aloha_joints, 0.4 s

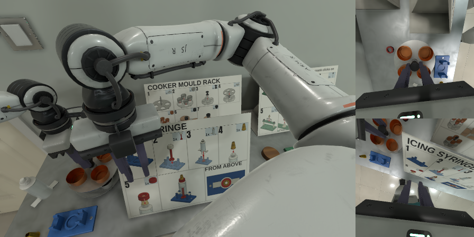R joints 101 27 -84 119 -73 94 107, 318 -60 1038, -5 1 -100, -23 -97 0, 25. L joints 97 14 -107 75 -79 78 -47, 522 59 925, 0 0 -100, -96 27 0, 30. Torso joints 386. Base. Camera 137 -47 1360, 59 -41 -69, -57 -82 0
[1.698, 0.252, -1.859, 1.314, -1.380, 1.356, -0.819, 0.23, 1.757, 0.464, -1.460, 2.076, -1.278, 1.641, 1.865, 0.20, 0.386, 0.000, 0.000, 0.000]

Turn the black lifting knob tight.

[1.662, 0.258, -1.812, 1.314, -1.429, 1.385, -1.678, 0.16, 1.757, 0.464, -1.460, 2.075, -1.278, 1.641, 1.863, 0.20, 0.386, 0.000, 0.000, 0.000]
